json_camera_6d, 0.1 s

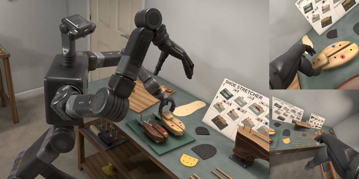R 136 -60 1068, -6 88 47, 100 3 7, 96, tips 15 -12 123, 21 106 124, 4 106 125, -13 107 122, -28 104 102. L 186 129 1720, -1 88 48, -84 26 -49, 61, tips 15 -9 124, 24 -85 125, 6 -85 125, -10 -39 63, -22 -40 57. Base. Camera 1022, 6 -88 -47
{"right": {"position": [0.136, -0.060, 1.068], "rotation": [-0.053, -0.474, 0.879, 0.997, 0.025, 0.073], "gripper": 0.096, "thumb": [0.015, -0.012, 0.123], "index": [0.021, 0.106, 0.124], "middle": [0.004, 0.106, 0.125], "ring": [-0.013, 0.107, 0.122], "little": [-0.028, 0.104, 0.102]}, "left": {"position": [0.186, 0.129, 1.720], "rotation": [0.549, 0.407, -0.730, -0.836, 0.258, -0.485], "gripper": 0.061, "thumb": [0.015, -0.009, 0.124], "index": [0.024, -0.085, 0.125], "middle": [0.006, -0.085, 0.125], "ring": [-0.010, -0.039, 0.063], "little": [-0.022, -0.040, 0.057]}, "base": [0.000, 0.000, 0.000]}

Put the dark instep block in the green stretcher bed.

{"right": {"position": [0.136, -0.060, 1.067], "rotation": [-0.053, -0.474, 0.879, 0.997, 0.025, 0.073], "gripper": 0.096, "thumb": [0.015, -0.012, 0.123], "index": [0.021, 0.106, 0.124], "middle": [0.004, 0.106, 0.125], "ring": [-0.013, 0.107, 0.122], "little": [-0.028, 0.104, 0.102]}, "left": {"position": [0.172, 0.088, 1.722], "rotation": [0.564, 0.405, -0.720, -0.826, 0.265, -0.498], "gripper": 0.061, "thumb": [0.015, -0.009, 0.124], "index": [0.024, -0.085, 0.125], "middle": [0.006, -0.085, 0.125], "ring": [-0.010, -0.039, 0.064], "little": [-0.022, -0.040, 0.058]}, "base": [0.000, 0.000, 0.000]}
